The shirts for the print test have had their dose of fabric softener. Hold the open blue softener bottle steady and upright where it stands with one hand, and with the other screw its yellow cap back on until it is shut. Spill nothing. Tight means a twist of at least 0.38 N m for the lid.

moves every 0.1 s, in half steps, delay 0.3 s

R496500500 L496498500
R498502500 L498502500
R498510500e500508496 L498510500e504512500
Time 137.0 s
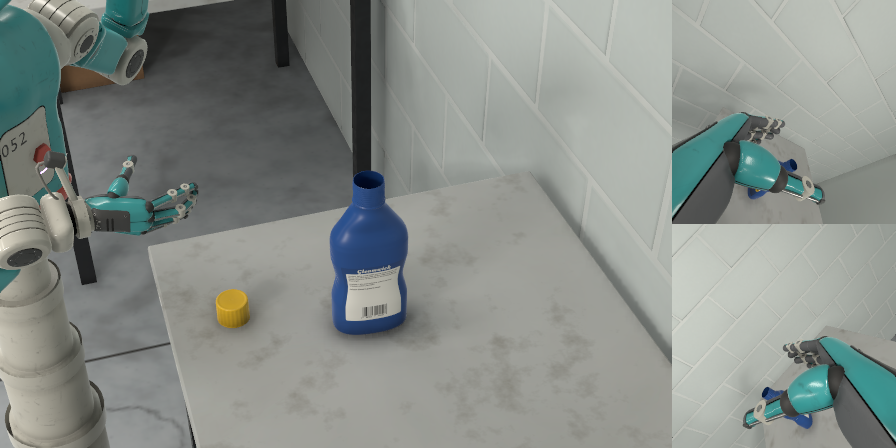C539 R449679493547493588587520455063t510492581i514569582m503570583r492570580l481569568e377714481 L457676607546495411414473457063t510508581i514431582m503430583r492430580l481431568e407723635

R498522500e497518494 L498522500e506524499
R498534500e497530494 L498534500e506536499
R496542500e495538494 L498542500e504544496
R496552500e494544497 L496552500e499552492
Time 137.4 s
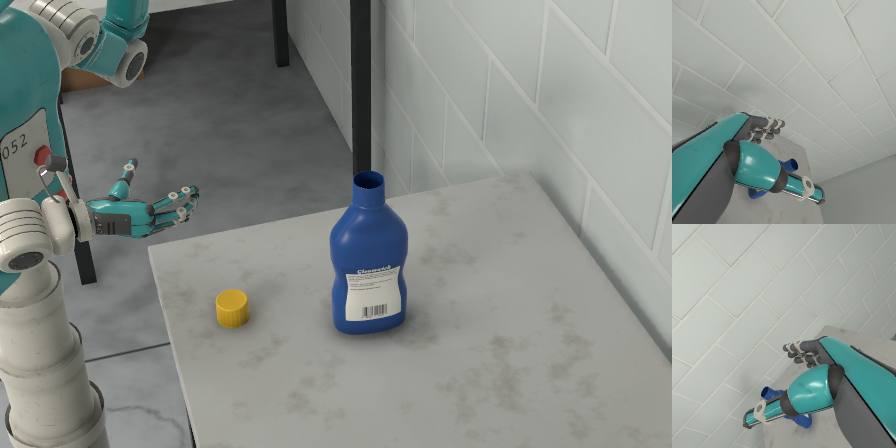C539 R449682493547493588587521455063t510492581i514569582m503570583r492570580l481569568e377716480 L457679607546495411414473457063t510508581i514431582m503430583r492430580l481431568e407726635

R496554500e496546496 L496554500e497554490
R498548500e500544496 L496548500e502548496
R498542500e502542496 L498542500e506542499
R498542500e502542496 L498540500e506540501
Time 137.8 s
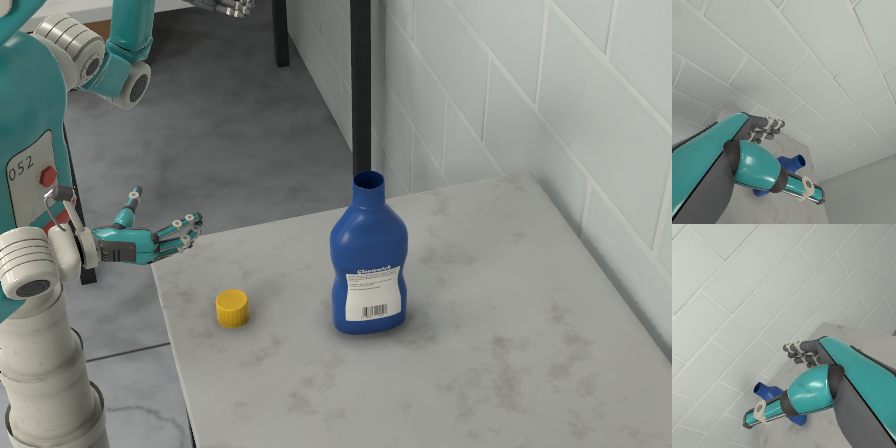C539 R449693493547493588587520455063t510492581i514569582m503570583r492570580l481569568e375725479 L457689607546495411414473457063t510508581i514431582m503430583r492430580l481431568e407736633

R498546500e500544498 L498544500e502544498
R496542500e500542498 L496542500e502544498
R496540500e502540496 L496542500e502542498
R498540500e502542496 L498542500e504542500
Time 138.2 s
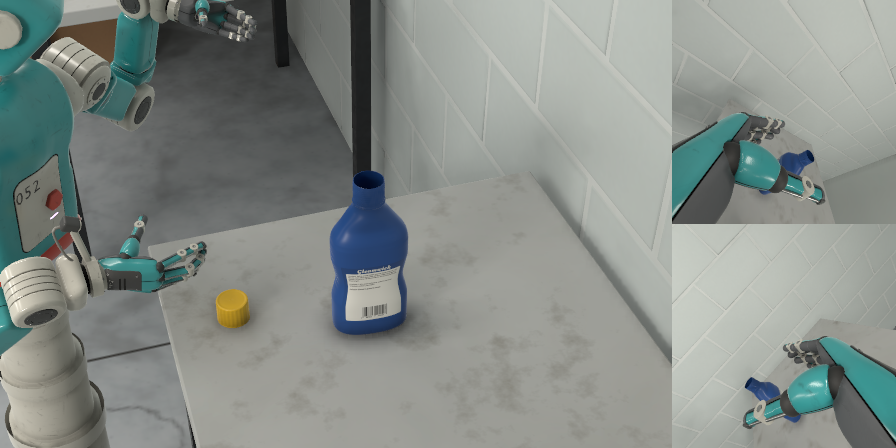C539 R449703493547493588587521455063t510492581i514569582m503570583r492570580l481569568e375734478 L457699607546495411414473457063t510508581i514431582m503430583r492430580l481431568e408746633

R498542500e502542496 L498542500e504542500
R496540500e502542496 L498540500e504540500
R496540500e502542496 L496542500e504542500
R498544502e502544496 L496544500e502544498
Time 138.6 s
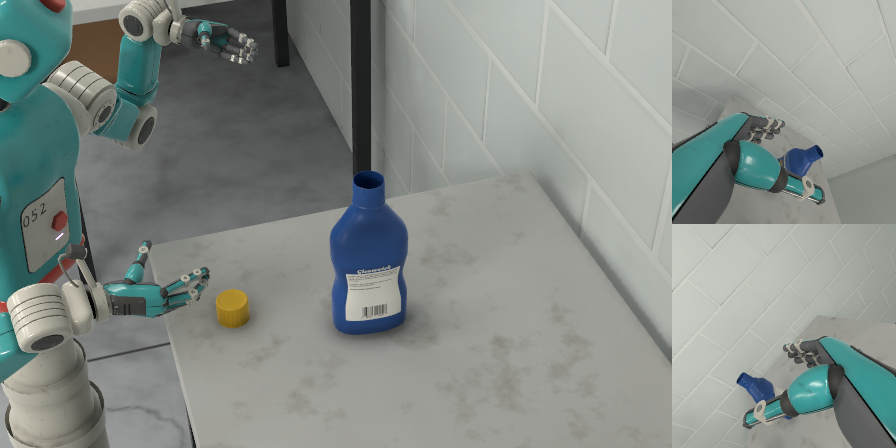C539 R449712493547493588587521455063t510492581i514569582m503570583r492570580l481569568e375743478 L457708607546495411414473457063t510508581i514431582m503430583r492430580l481431568e408755633

R498544502e502544496 L496542500e502544500
R496542500e502544496 L498542502e504542500
R496536500e502540496 L498538502e504540502
R496528500e505534493 L496530500e507532507
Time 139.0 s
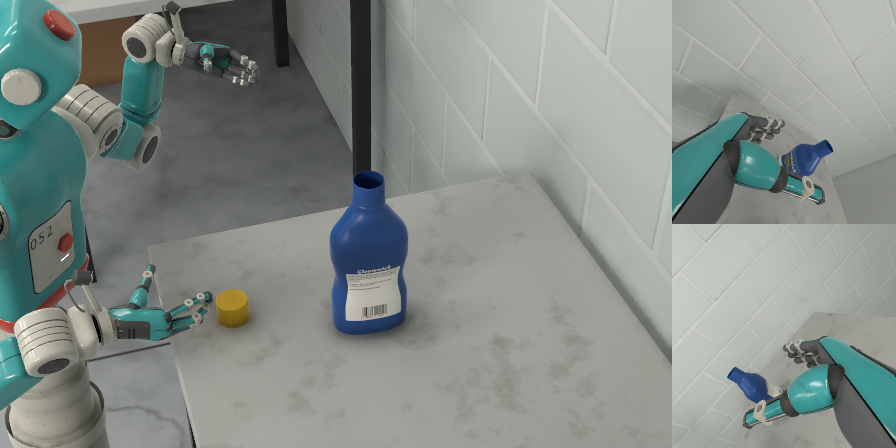C539 R449721493547493588587520455063t510492581i514569582m503570583r492570580l481569568e374753477 L457717607546495411414473457063t510508581i514431582m503430583r492430580l481431568e408765632

R496518500e504522496 L496518500e507520507
L496506502
R496500502
hold
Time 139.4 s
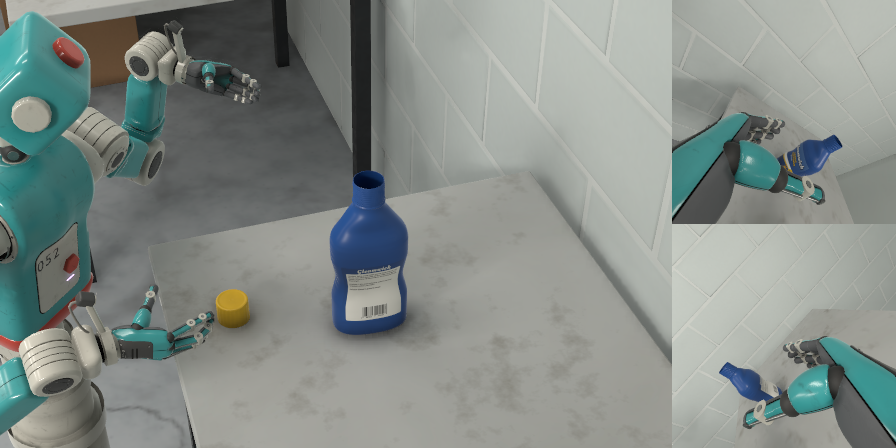C539 R449727493547493588587520455063t510492581i514569582m503570583r492570580l481569568e374760475 L457724607546495411414473457063t510508581i514431582m503430583r492430580l481431568e410772633

hold
hold
Rt500499500i500502500
R498500500t500495498i500507497m500504498r500502499
Rt500489494i500513493m500510495r500507496l500504498
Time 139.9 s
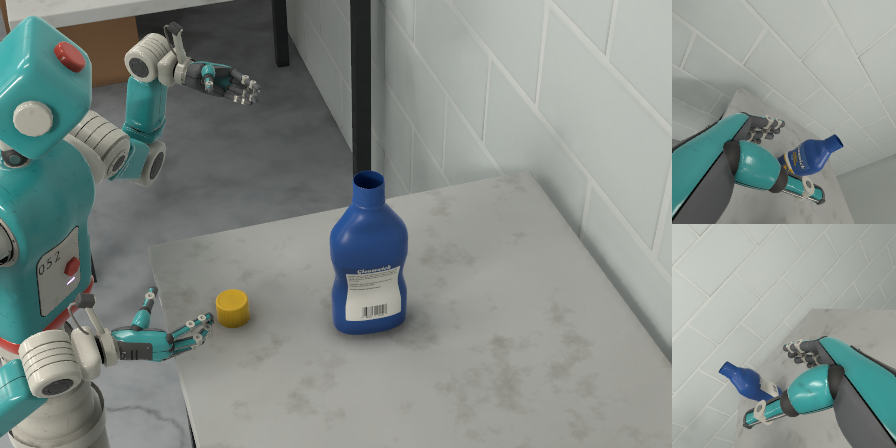C539 R449727493547493588587520455063t510492581i514570582m503570583r492570580l481569568e374760475 L457724608546495411414473457063t510508581i514431582m503430583r492430580l481431568e410772633

Rt500486490i500515489m500514491r500510494l499507495
Rt499488491i500512491m500513491r500515490l499511490
Rm500509493l498511489
Rt500497497i500503497r500507494
hold
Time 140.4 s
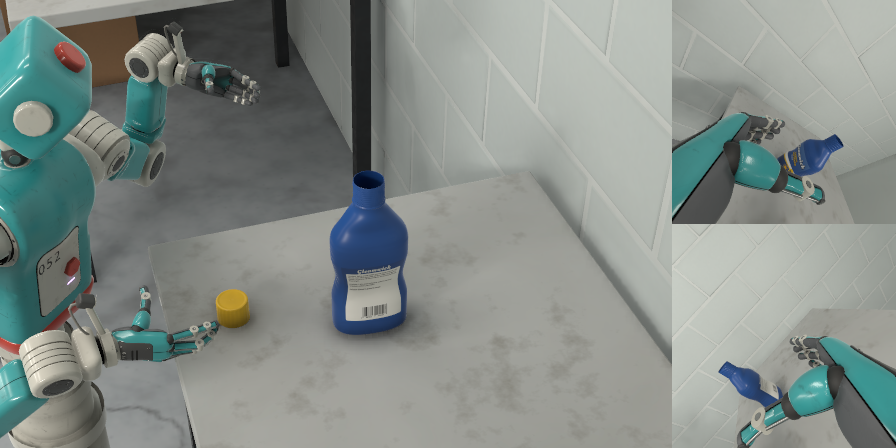C539 R449727493547493588587520455063t510478573i514584573m503584574r492581574l481575563e374760475 L457724608546495411414473457063t510508581i514431582m503430583r492430580l481431568e410772633

Rt501500499r500501499
Rl500502497 L500504498504504500500
L506510495508512501500
L515524488518526502500
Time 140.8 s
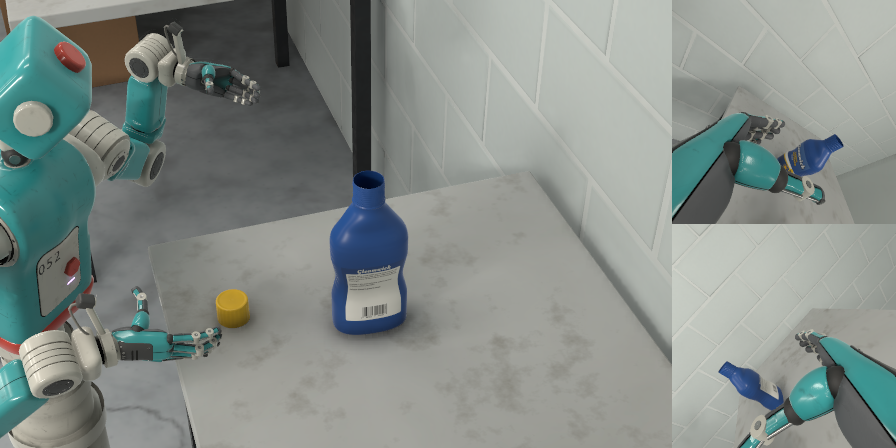C539 R449727493547493588587520455063t510475570i514587570m502588571r492588568l480581556e374760475 L457724608546495411414473457063t510508581i514431582m503430583r492430580l481431568e409772633

L524542480530542503500
L525556469536550500500
L522564462538550498500
L517570452540548494500
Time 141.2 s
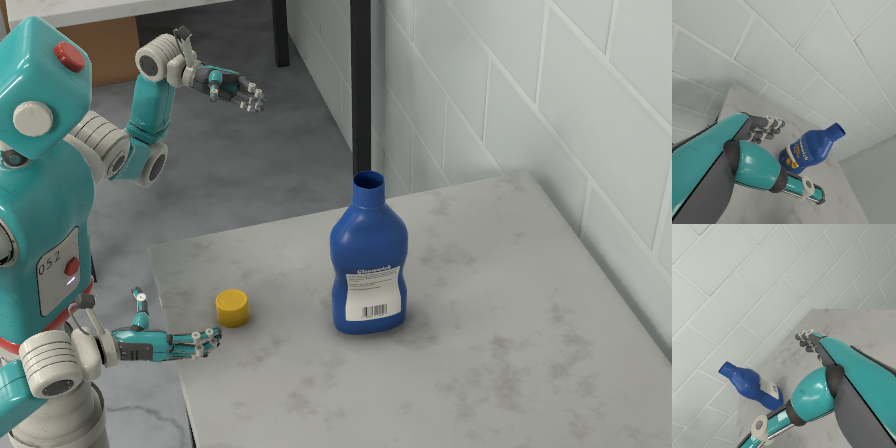C539 R449727493547493588587520455063t510475569i514587570m502588571r492588568l480582556e374760475 L459729605529508405408476470063t510508581i514431582m503430583r492430580l481431568e411771633

L513574444539548490500
L508578437535546487500
L503580431531544485500
L495584426529540485500
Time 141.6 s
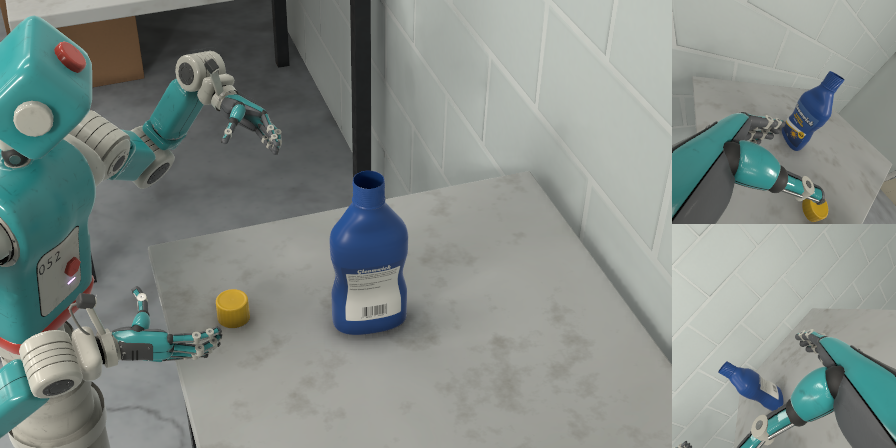C539 R449727493547493588587520455063t510475569i514587570m502588571r492588568l480582556e374760475 L463745595495535406401484499063t510508581i514431582m503430583r492430580l481431568e413772633

L486586423528534481500
L481578428526526477500
L475566434524518478500
L477550450520510480500
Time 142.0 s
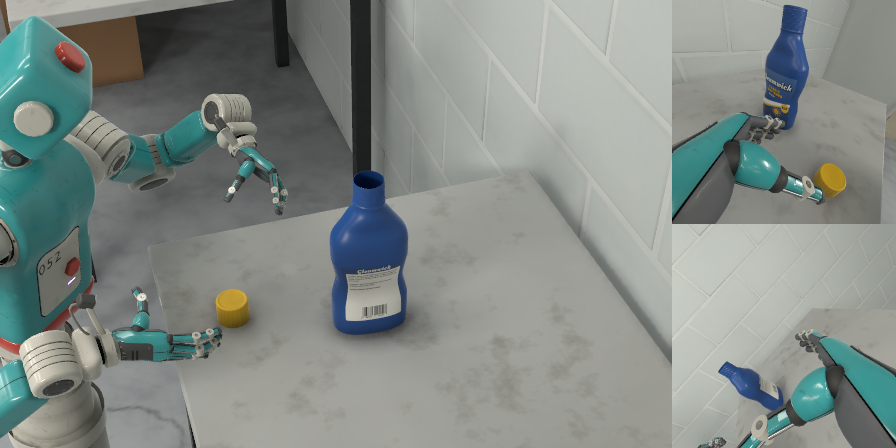C539 R449727493547493588587520455063t510475569i514587570m502588571r492588568l480582555e374760475 L462764580475555421404493526063t510508581i514431582m503430583r492430580l481431568e413774630

L483532470513504485500
L490516485507500491500
L495506494
hold
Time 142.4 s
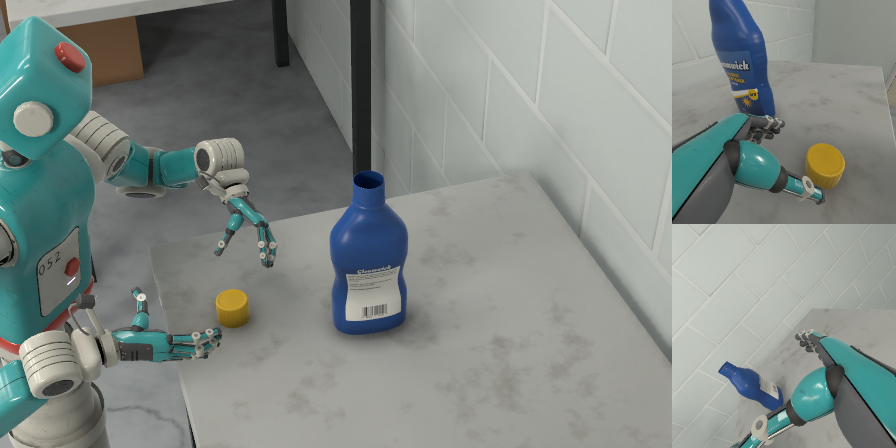C539 R449727493547493588587520455063t510475569i514587570m502588571r492588568l480582555e374760475 L458775569477569432406503534063t510508581i514431582m503430583r492430580l481431568e411777628

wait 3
L498498502
L496498504
hold
hold
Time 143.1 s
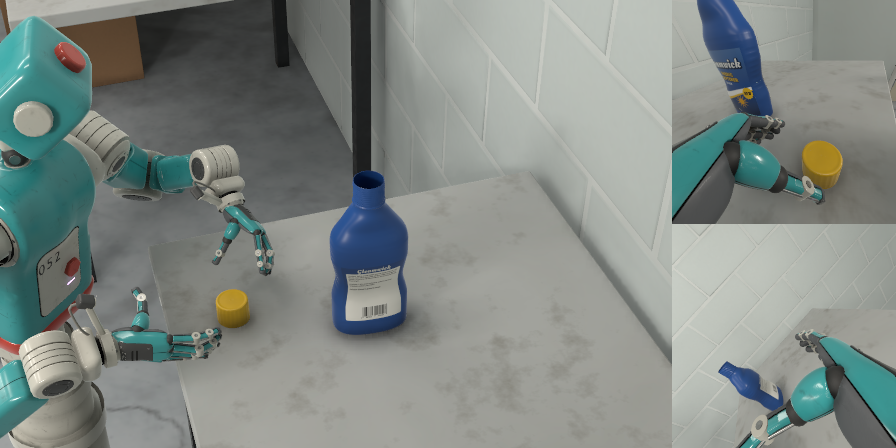C539 R449727493547493588587520455063t510475569i514587570m502588571r492588568l480582555e374760475 L458776568478571433406504534063t510508581i514431582m503430583r492430580l481431568e411777628

hold
L495508492
L492520485
L487534475
L485542469
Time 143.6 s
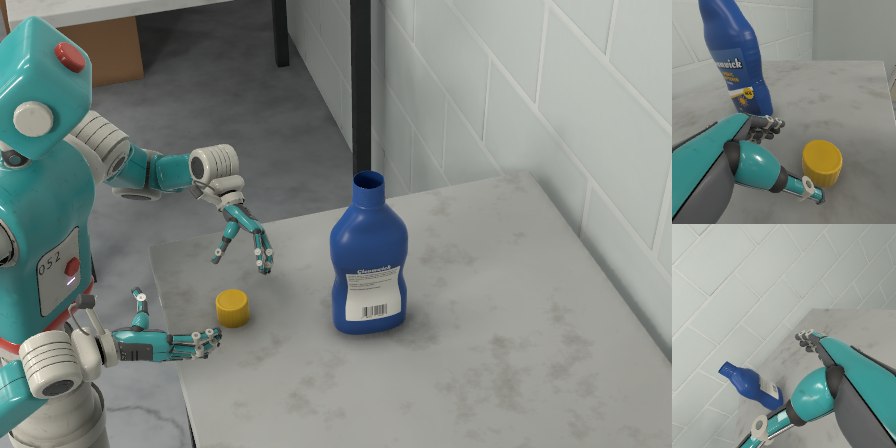C539 R449727493547493588587520455063t510475569i514587570m502588571r492588568l480582555e374760475 L457776568478571433406503534063t510508581i514431582m503430583r492430580l481431568e410777628

L487540469
L491532475
L494520484
L495512492
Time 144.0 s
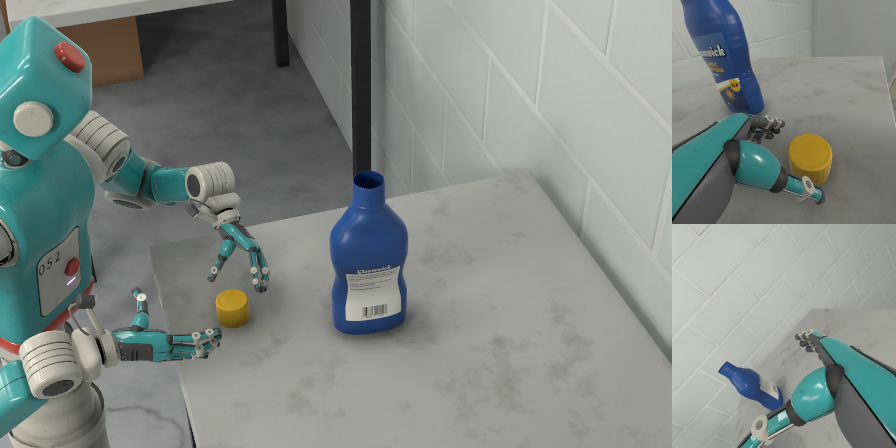C539 R449727493547493588587520455063t510475569i514587570m502588571r492588568l480582555e374760475 L455784563478571433406503534063t510508581i514431582m503430583r492430580l481431568e407780624

hold
hold
L498500500
hold
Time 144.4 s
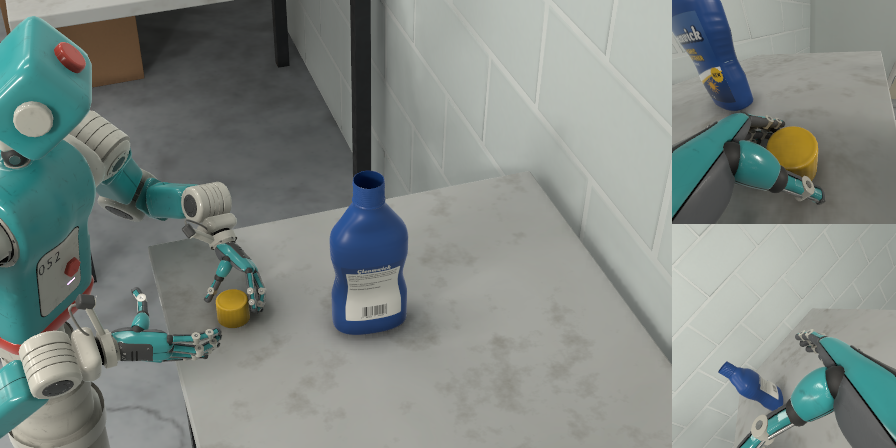C539 R449727493547493588587520455063t510475569i514587570m502588571r492588568l480582555e374760475 L454788559478571433406504534063t510508581i514431582m503430583r492430580l481431568e406782622

hold
Lt500495501i500504501m500505500r500505500l500503502
Li500505501
Lt500494500i500506500m500505500r500505500l500504502
Lt500496500i500504500m500505500r500505500l500504502
Lt500496500i500504500m500505500r500505500
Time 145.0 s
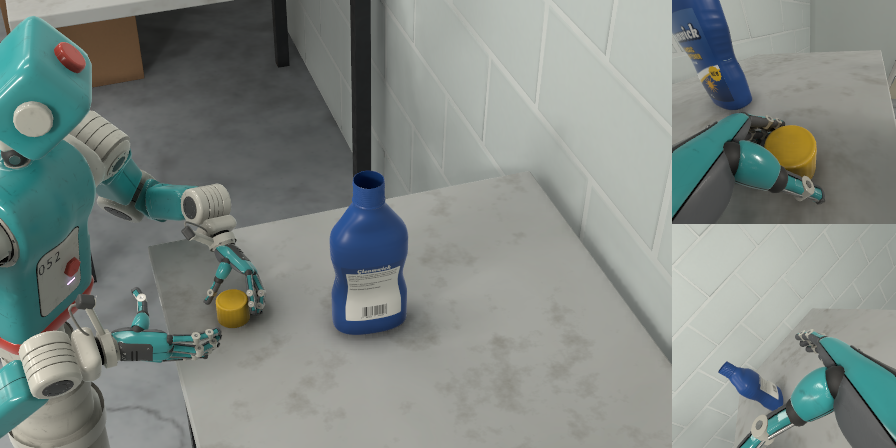C539 R449727493547493588587520455063t510475569i514587570m502588571r492588568l480582555e374760475 L454788559478571433406503534062t510505582i514433583m503433583r492433580l481433569e406782622

Lt500495500i500504500m500505500r500505500l500503501
Li500504500m500505500r500505500l501504501
Lt500496500i500504500m500505500r500505500l500504501
Lt500498500i500499500m500501500r500505500l500505501
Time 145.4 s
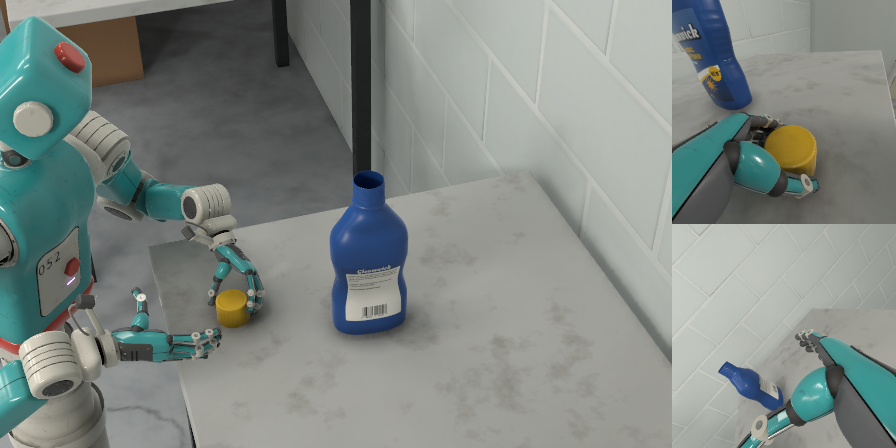C539 R449727493547493588587520455063t510475569i514587570m502588571r492588568l480582555e374760475 L454788559478571433406503534050t510499582i514439583m503439583r492439580l481437571e406782622

Lt500490500i500503500m500501500
Lt500483499i500507500m500503500
Lt500480498i500509500m500505499r500502500
R498500502 L500496502i500509500r500503500
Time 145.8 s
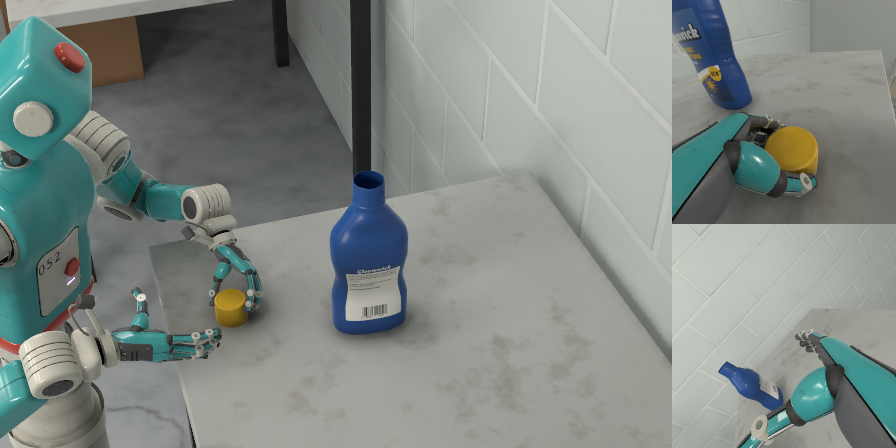C539 R449727493547493588587520455063t510475569i514587570m502588571r492588568l480582555e374760475 L454788559478571433406503534047t510498582i514441583m503442583r492445580l482443572e406782622

R503504506505500508500 L506484503498504500500i500511499m500507499l500502500
R509512511512500517500 L515466509498506502500
R518526520523500534500 L538438516498502502500l500501500
R525538530533502549500 L557416525498496500500
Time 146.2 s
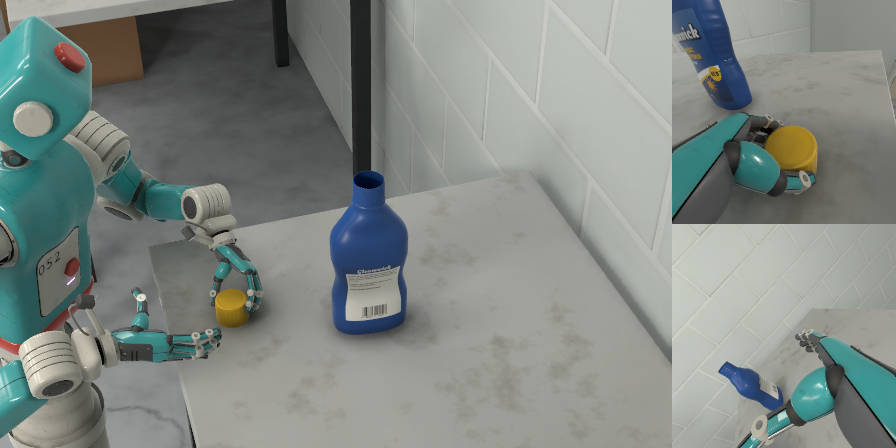C539 R449728493547493588587521455063t510475569i514587570m502588571r492588568l480582555e374760475 L454787559478571433406503534044t510496582i514442583m503441583r492444580l482445572e408782623

R529544533538504557500 L565404528500484500500
R528544535538506557500 L561400526502474500500
R526544538538508557500 L554396523502464498500
R524544540538510557500 L548398519502456498500
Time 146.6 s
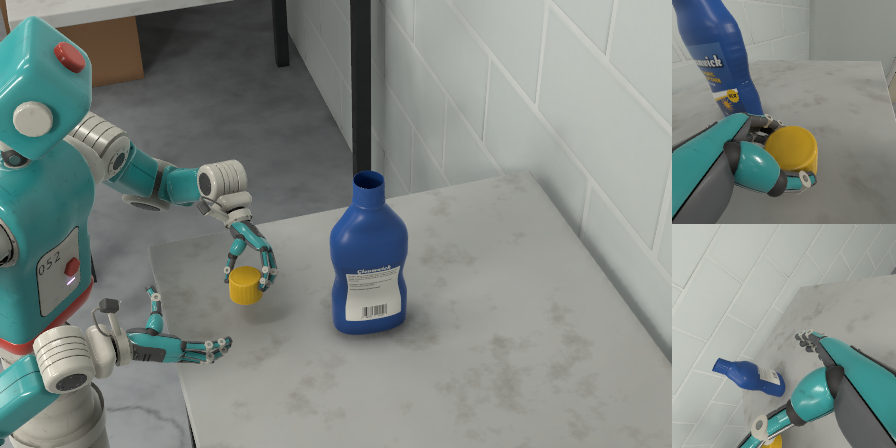C539 R454734497550489586576552462063t510475569i514587570m502588571r492588568l480582555e378758475 L464774563478570432406503534044t510496582i514442583m503442583r492445580l482446572e423776625

R524542540538512555500 L542402516502450500500
R524540542540512554500 L537404510500446500500e566416494
R522540544541514552500 L533410507500442500500e562420480
R520538544541516552500 L528416503500440500500
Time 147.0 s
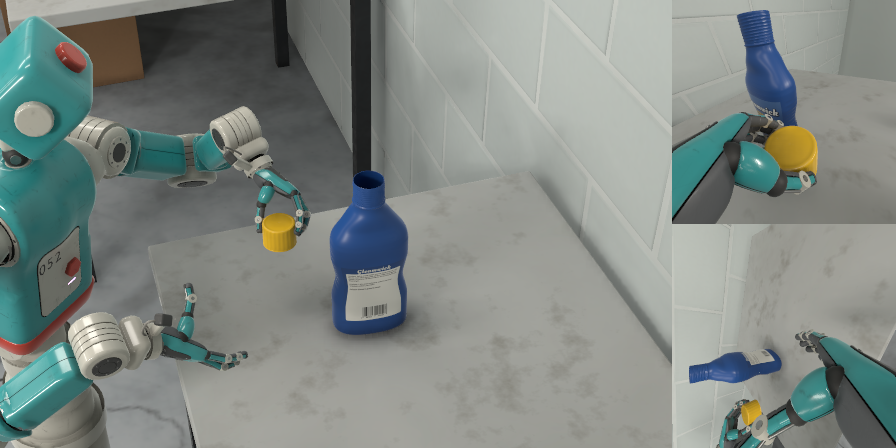C539 R460743505560489579545586478063t510475569i514587570m502588571r492588568l480582555e385758477 L476752567497571430400503507044t510496582i514442583m503442583r492445580l482446572e438762626

R520536544541516552500 L526424499500438498500e557432446
R521534546543516550500 L523430494500438498500e550432439
R518532544541516544500 L521440488500442498500e535422448
R516528541538516538500e520508518 L517450484500446498500e517408466
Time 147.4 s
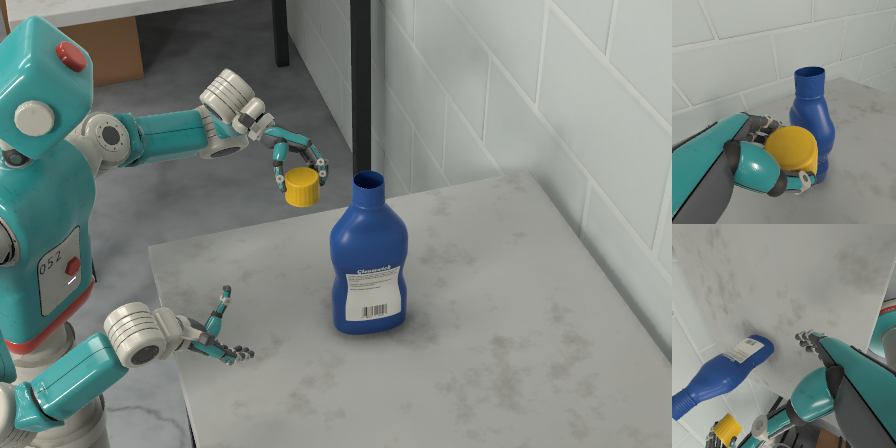C539 R466752514572492569508600504063t510475569i514587570m502588571r492588568l480582555e393759481 L484734568526572435406502465044t510496582i514442583m503442583r492445580l482446572e451746619

R516526543540516538500e527516531 L517458484500448498500e502398476
R519526546546518540500 L517464484500450498500e491398471
R521528552550520539500 L515472488500458498500e490420465
R523528552552520539500 L509480493500470498500e493450471
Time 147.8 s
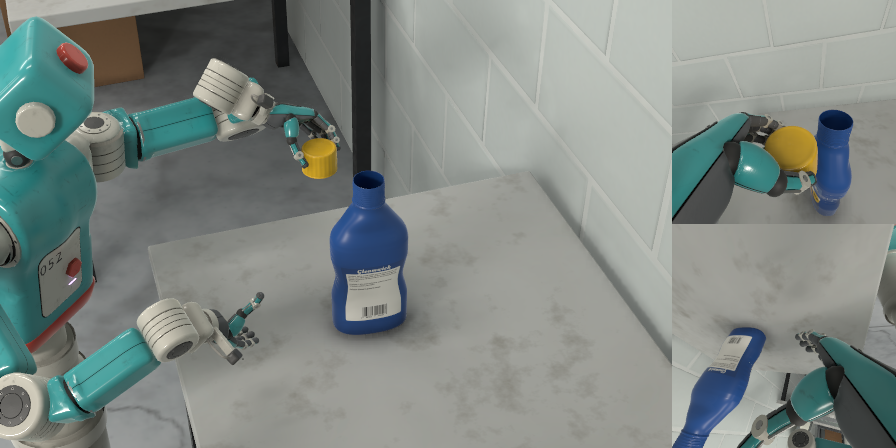C539 R471759523581497558479592534063t510475569i514587570m502588571r492588568l480582555e399762487 L490723566550572452429502429044t510496582i514442583m503442583r492445580l482446572e455728611

R523524554554520537500 L504488496500484498500e496474480
R523522554555522533500
R521522554555522531500
R521520554557522531500
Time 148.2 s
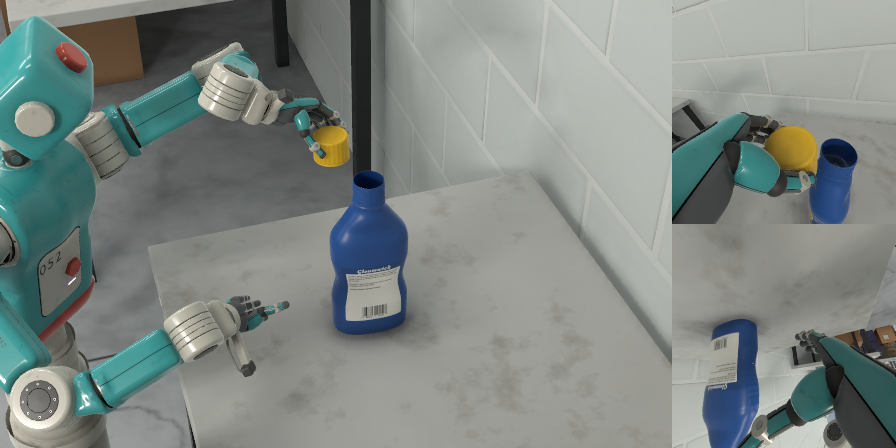C539 R476765533589502546464563568063t510475569i514587570m502588571r492588568l480582555e404767496 L494718565562571467451503413044t510496582i514442583m503442583r492445580l482446572e453715606

R519518550555522527500
R516514543549522523500 Lt499481498m500506500r501503500
R511510533538516518500
R506506522525510512500e506502520
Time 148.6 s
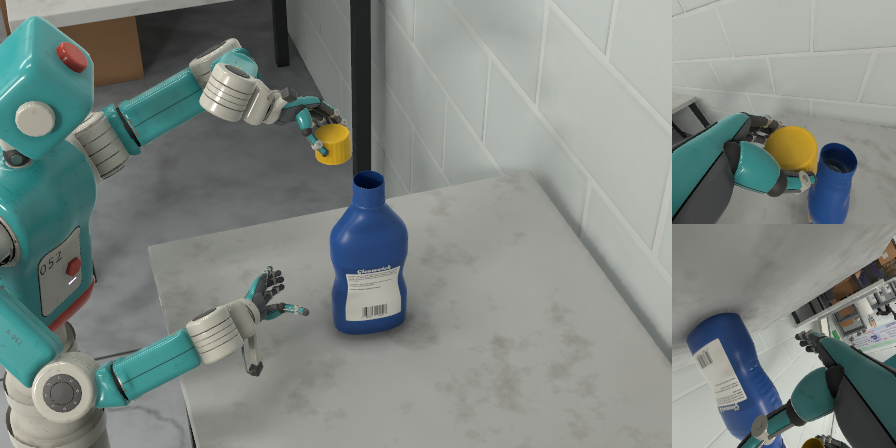C539 R482770545594506533467521592063t510475569i514587570m502588571r492588568l480582555e406773507 L494718565563571468452503412044t510496582i514442583m503442583r492445580l482446572e453715606

R501502512513506507500e505498506
Re504496502
hold
hold
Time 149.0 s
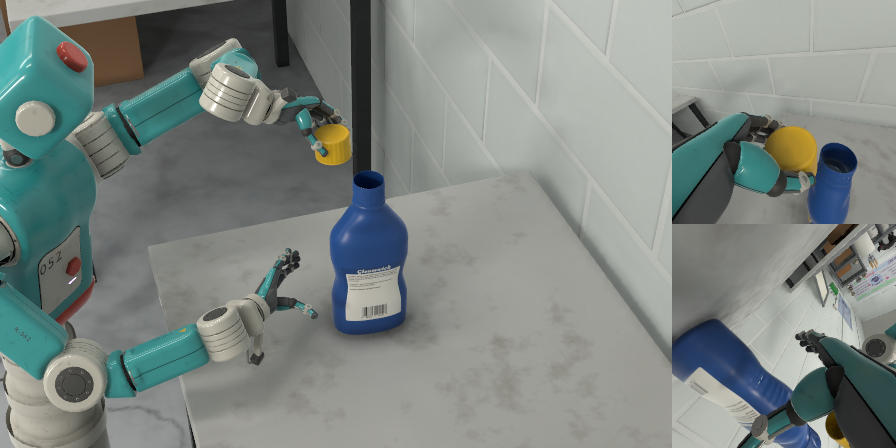C539 R485773551596511524476494597063t510475569i514587570m502588571r492588568l480582555e406774511 L494718565563571468452503413044t509496582i514442583m503442583r492444580l482446572e453715606

Lt501480497i499509500
hold
hold
R494496499 L494498499
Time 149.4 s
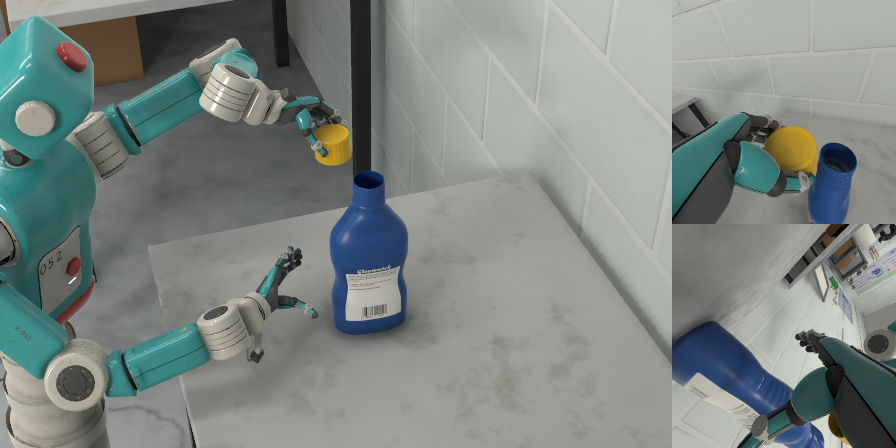C539 R485773551596511524477493597063t510475569i514587570m502588571r492588568l480582555e406774511 L494718565563571468452503413044t509496582i514442583m503442583r492444580l482446572e453715606

hold
R494496501
hold
hold
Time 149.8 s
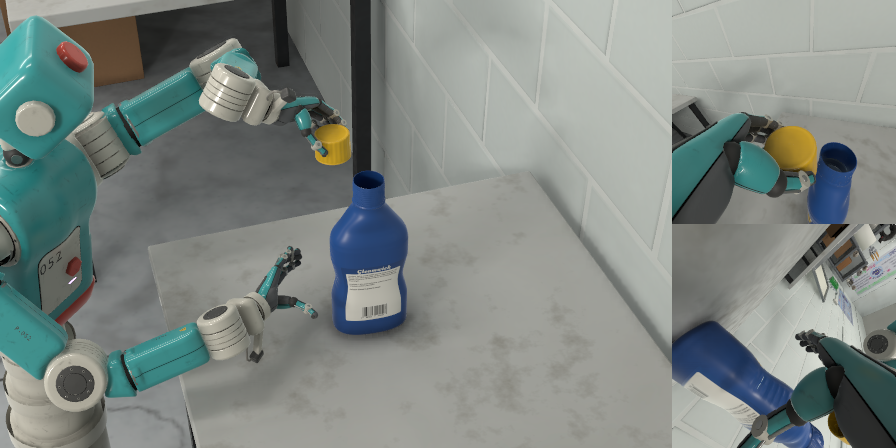C539 R485773551596511524477493597063t510475569i514587570m502588571r492588568l480582555e406774511 L494718564563571468452503413044t510495582i513442583m502442583r492444581l482446572e453715606

R496496498
L496498498
R496496498e506506495 L496496498e499502492
Re507514491 Le497506492
Re511520489 Le497510490
Re513520489 Le497514488
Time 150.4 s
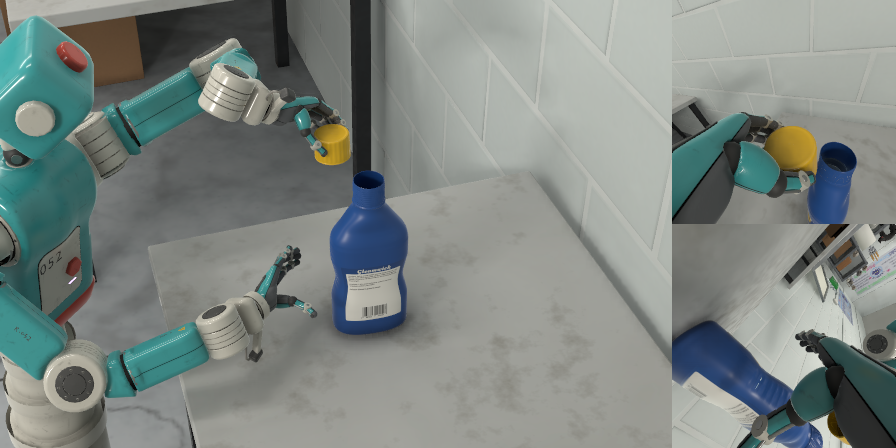C539 R485772551596511524477493597063t510475569i514587570m502588571r492588568l480582555e406775511 L494718564563571468452503413044t510495582i513442583m502442583r492444581l482446572e453715606

Re513524487 Le497516486
Re515524486 Le495516486
R496496500e515524488 Le495516486
Re515522490 L496498500e497518486
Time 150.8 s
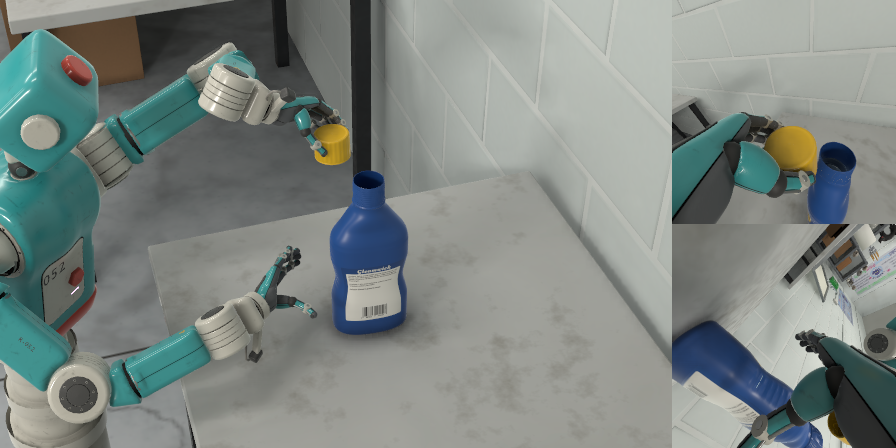C539 R485772551596511524477493597063t510475569i514587570m502588571r492588568l480582555e408780508 L494718564563571468452503413044t510495582i513442583m502442583r492444581l482446572e452718604

R496498500e513520493 L496500500e497516486
Re510516495 Le499514488
hold
R496498500 L496500498
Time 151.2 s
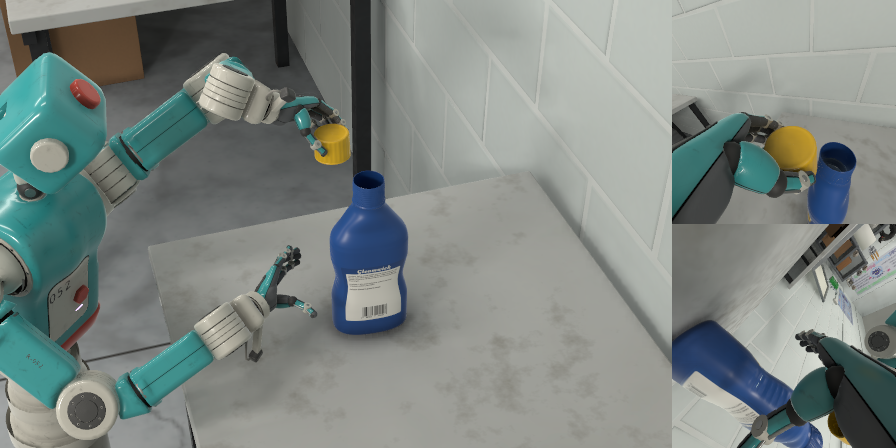C539 R485772551596511524477493597063t510475569i514587570m502588571r492588568l480582555e411785505 L494718564563571468451503413044t510495582i513442583m502442583r492444581l482446572e450721602

hold
hold
hold
R506498501
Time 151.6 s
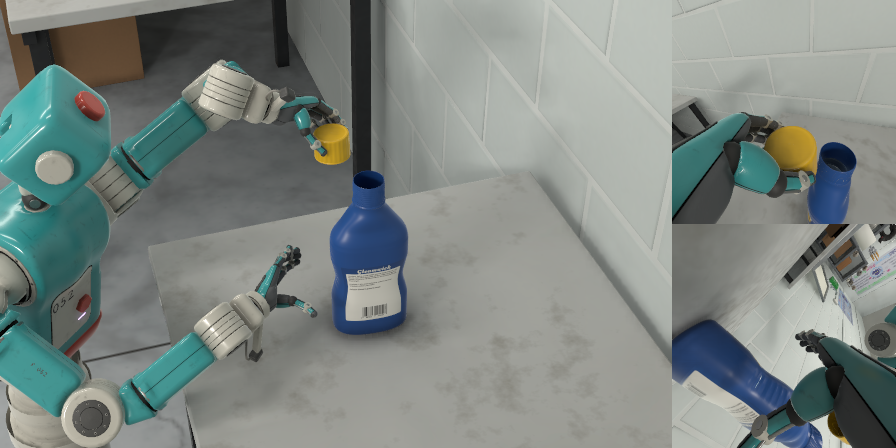C539 R485772551596511524477494597063t510475569i514587570m502588571r492588568l480582555e411786505 L493718564563571468452503413044t510495582i513442583m502442583r492444581l482446572e450722602

R519498504
R531498509502500500500e526480520
R541498510e533470525
R547498511e535462533
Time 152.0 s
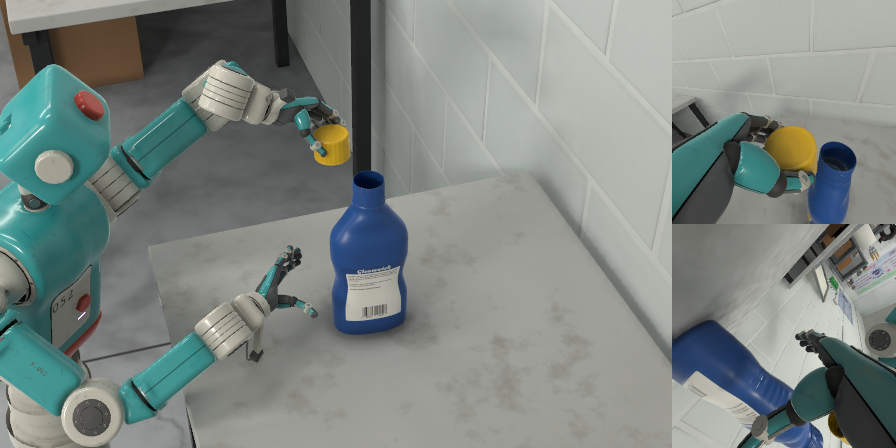C539 R486772551596511524477493597063t510475569i514587570m502588571r492588568l480582555e413785506 L494718564563571468452503413044t510495582i513442583m502442583r492444581l482446572e450722602

R543498512500498498500e534456539 Lt500481498i500511500m501507499r499503499
R535498511e528458537
R527498507e522462536
R517498504e515470529
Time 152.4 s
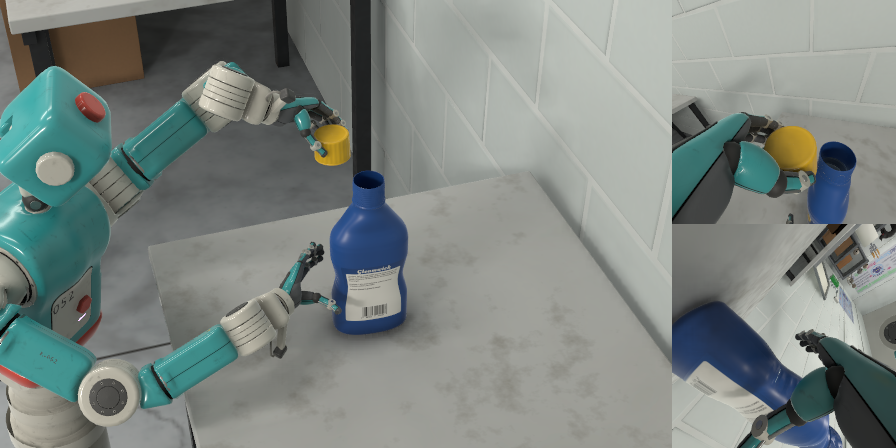C539 R496772554596511524476493597063t510475569i514587570m502588571r492588568l480582555e419777512 L494718564563571468452503413044t510495582i513442583m502442583r492444581l482446572e450722601

R508498501e510476519
R500498500e505486510
Re503494506
Rl500501498
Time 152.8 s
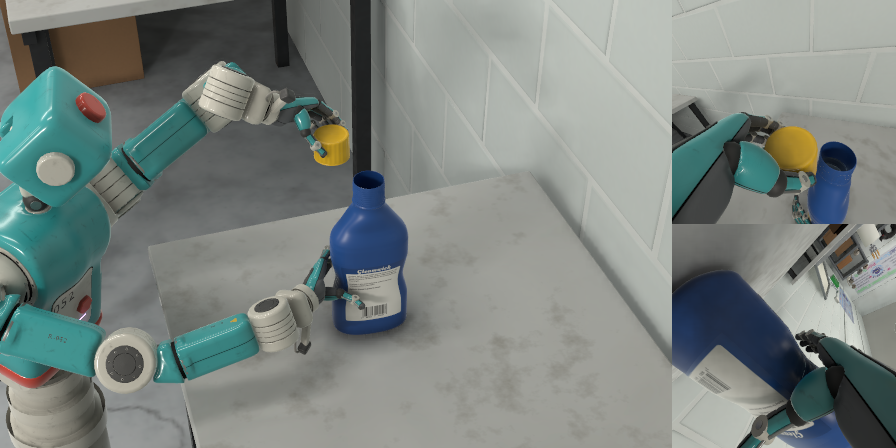C539 R502772555596510525476493597063t510475569i514587570m502588571r492588568l480582555e423771518 L494718564563571468452503413044t510496582i514442583m503442583r491445580l482446572e450722601

hold
Rt500502503i500495504m500495504r500495504l500500501
Rt500504504
Rt500504504i500495504m500495504r500495504
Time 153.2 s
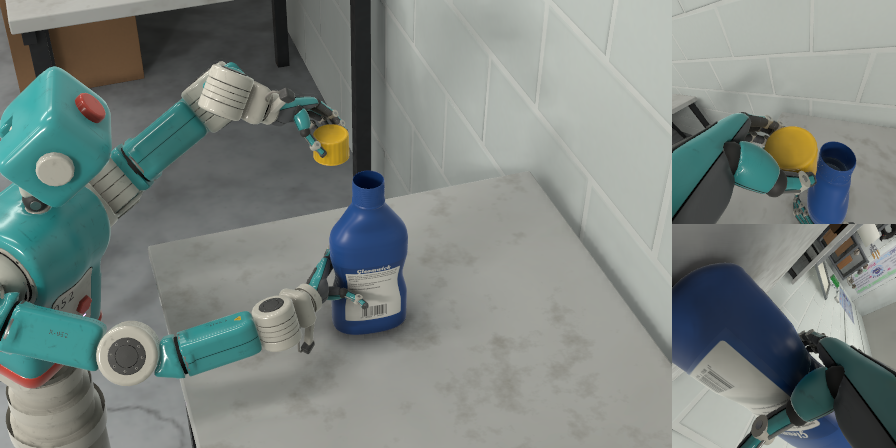C539 R503772555596510525476493597063t510475569i514587570m502588571r492588568l480583554e423771518 L493718564563571468452503413044t510496582i514442583m503442583r491445580l482446572e450722601

Ri500495504m500494504r500495504
Ri500495504m500494504r500495503 Lm500506499r501503500
Rt500501501i500494504m500494503r500495503
Rt500498498i500492504m500495503r500495503
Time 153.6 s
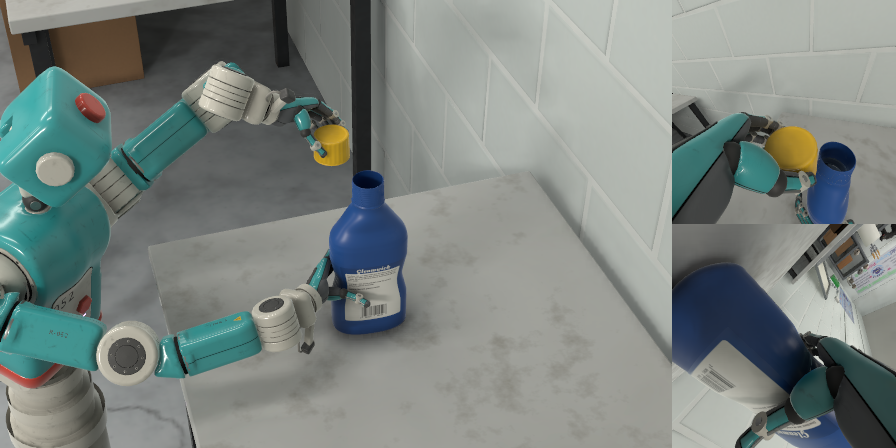C539 R503772555596510525476493597063t510479574i514581575m503582576r492582573l480583555e423771518 L494718564563571468452503413044t510496582i514442583m503442583r491445580l482446572e450722601

Rt500497497i500492504m500495503r500496503
Ri500494503m500495503r500496503
Ri500495502m500495502r500495503
Ri500496502m500495502r500494502
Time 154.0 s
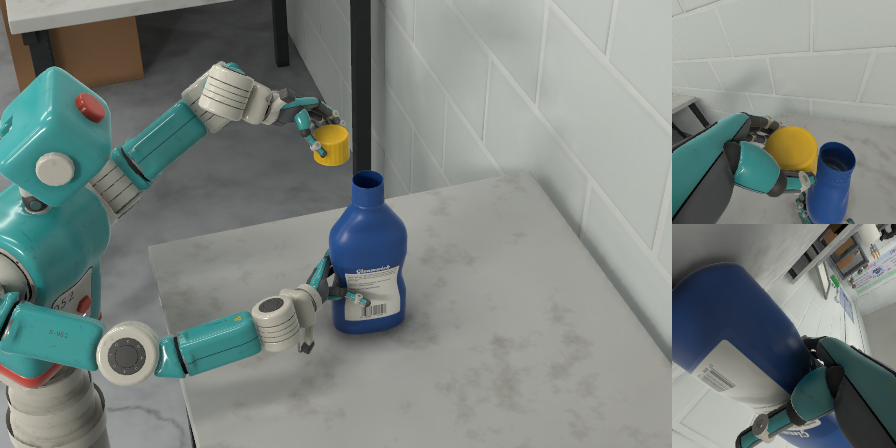C539 R503772555596510525476493597063t510478573i514572580m503575580r492576577l480583555e423771518 L494718564563571468452503413044t510496582i514442583m503442583r492445580l482446572e450722601

Ri500501500m500495501r500494501
Rm500496500r500495500
Rm500495500r500494500
Rm500495500r500494500
